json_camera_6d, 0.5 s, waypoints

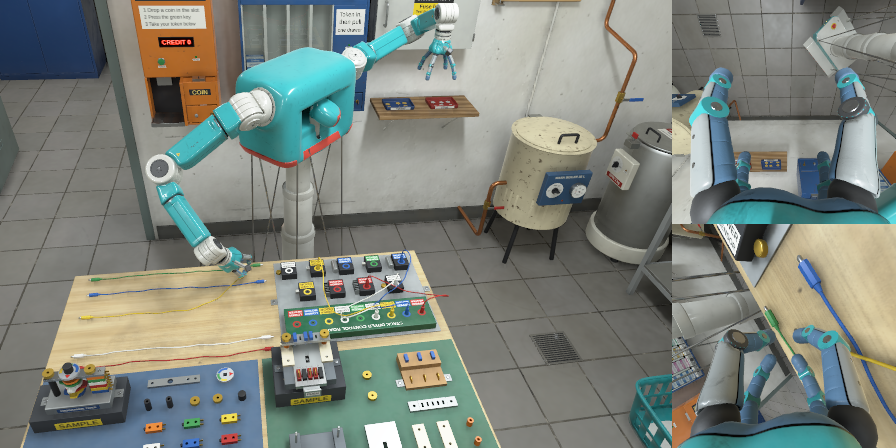R -320 140 1814, 32 27 91, -90 40 19, 30, tips 0 -22 123, 22 0 124, 0 22 124, -22 0 123. L 380 -574 2005, -4 80 60, -59 47 -66, 126, tips 0 73 123, 73 0 123, 0 -73 123, -73 0 123. Base. Camera 1267, 4 -80 -60
{"right": {"position": [-0.320, 0.140, 1.814], "rotation": [0.312, 0.875, -0.371, -0.896, 0.400, 0.191], "gripper": 0.030, "thumb": [0.000, -0.022, 0.123], "index": [0.022, 0.000, 0.124], "middle": [0.000, 0.022, 0.124], "ring": [-0.022, 0.000, 0.123]}, "left": {"position": [0.380, -0.574, 2.005], "rotation": [0.810, 0.382, -0.446, -0.585, 0.468, -0.662], "gripper": 0.126, "thumb": [0.000, 0.073, 0.123], "index": [0.073, 0.000, 0.123], "middle": [0.000, -0.073, 0.123], "ring": [-0.073, 0.000, 0.123]}, "base": [0.000, 0.000, 0.000]}

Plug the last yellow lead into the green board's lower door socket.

{"right": {"position": [-0.328, 0.158, 1.826], "rotation": [0.391, 0.854, -0.342, -0.884, 0.452, 0.118], "gripper": 0.030, "thumb": [0.000, -0.022, 0.123], "index": [0.022, 0.000, 0.124], "middle": [0.000, 0.022, 0.124], "ring": [-0.022, 0.000, 0.123]}, "left": {"position": [0.380, -0.574, 2.005], "rotation": [0.810, 0.382, -0.446, -0.585, 0.469, -0.662], "gripper": 0.126, "thumb": [0.000, 0.073, 0.123], "index": [0.073, 0.000, 0.123], "middle": [0.000, -0.073, 0.123], "ring": [-0.073, 0.000, 0.123]}, "base": [0.000, 0.000, 0.000]}
